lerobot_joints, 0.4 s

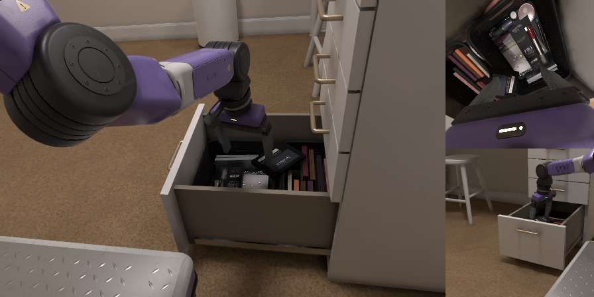R joints -78 -33 85 77 32 -66 3, 652 -332 221, 16 -8 -98, 30 95 -2, 103. Torso joints 89. Camera 33 -432 731, 76 20 -62, 17 -98 -11
{"j1.pos": -77.7, "j2.pos": -33.2, "j3.pos": 84.7, "j4.pos": 77.5, "j5.pos": 32.0, "j6.pos": -66.4, "j7.pos": 3.2, "grip.pos": 94, "t1.pos": 89.3}

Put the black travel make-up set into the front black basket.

{"j1.pos": -87.9, "j2.pos": -34.8, "j3.pos": 95.8, "j4.pos": 66.9, "j5.pos": 32.6, "j6.pos": -64.7, "j7.pos": 15.8, "grip.pos": 94, "t1.pos": 89.2}
